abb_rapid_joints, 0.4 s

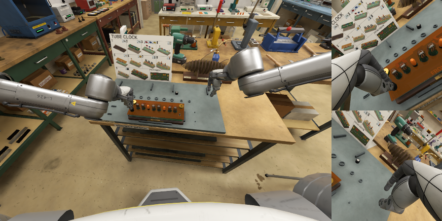R joints 110 80 -125 138 42 -52 99, 567 -262 160, 0 0 -100, 100 -1 0, 12, tips 15 31 134, 16 70 135, 7 47 80, -11 44 72. L joints 84 66 -100 138 36 -66 97, 549 144 102, 0 0 -100, -98 19 0, 0, tips 17 -43 135, 18 -56 136, 7 -47 76, -11 -44 68. Torso joints 715. Base. Head -4 50. Camera 132 -6 550, 64 -5 -77, -7 -100 0
T_ROB_R: MoveAbsJ [109.8,80.3,-125.5,137.6,42.4,-51.8,99.3], vmax, fine, tool0;
T_ROB_R: g_MoveTo 11.7;
T_ROB_R: Set_thumb [15.3,30.9,134.3];
T_ROB_R: Set_index [16.2,70.4,135.4];
T_ROB_R: Set_middle [6.9,47.2,79.8];
T_ROB_R: Set_ring [-10.7,43.7,71.5];
T_ROB_L: MoveAbsJ [84.0,65.7,-99.8,138.3,35.5,-65.5,96.9], vmax, fine, tool0;
T_ROB_L: g_MoveTo 0.0;
T_ROB_L: Set_thumb [17.3,-43.4,134.9];
T_ROB_L: Set_index [18.4,-55.8,135.8];
T_ROB_L: Set_middle [6.5,-47.0,75.7];
T_ROB_L: Set_ring [-10.7,-43.8,67.7];
Set_torso [715.1];
Set_base [0.0,0.0,0.0];
Set_head [-4.1,49.8];

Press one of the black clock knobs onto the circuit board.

T_ROB_R: MoveAbsJ [109.7,80.0,-125.5,137.1,42.6,-51.5,99.2], vmax, fine, tool0;
T_ROB_R: g_MoveTo 11.4;
T_ROB_R: Set_thumb [15.6,30.9,134.3];
T_ROB_R: Set_index [16.0,70.6,135.6];
T_ROB_R: Set_middle [6.6,46.5,80.3];
T_ROB_R: Set_ring [-10.6,43.7,71.6];
T_ROB_L: MoveAbsJ [81.2,64.5,-100.3,136.7,32.3,-65.2,97.4], vmax, fine, tool0;
T_ROB_L: Set_thumb [21.2,-65.9,125.6];
T_ROB_L: Set_index [22.4,-31.2,124.6];
T_ROB_L: Set_middle [6.5,-47.0,75.4];
T_ROB_L: Set_ring [-10.7,-44.8,66.4];
